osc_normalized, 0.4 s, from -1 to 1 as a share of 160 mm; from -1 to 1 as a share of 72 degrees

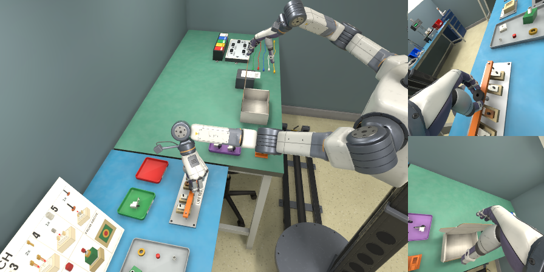R 600 -128 373, 0 0 -100, 100 0 0, 96, tips 15 -12 123, 21 106 124, 4 106 125, -13 107 122, -28 104 102. L 517 405 66, 1 -1 -100, 95 -32 1, 23, tips 14 -28 124, 23 -67 125, 6 -65 124, -10 -43 56, -22 -41 51. Camera 81 846 886, 48 -56 -67, -76 -66 0

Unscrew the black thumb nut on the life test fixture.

[0.000, 0.002, 0.000, 0.000, 0.000, 0.000, -1.00, 0.000, 0.000, 0.000, 0.000, 0.000, 0.000, 0.000, 0.000, 0.000, 0.000, 0.000, 0.000, 0.000, 0.000, 0.000, 0.004, 0.002, 0.000, -0.002, 0.000, -0.151, 0.24, -0.013, 0.101, 0.012, 0.001, -0.060, 0.007, 0.000, -0.062, 0.006, 0.001, 0.008, 0.026, -0.002, 0.000, 0.013]
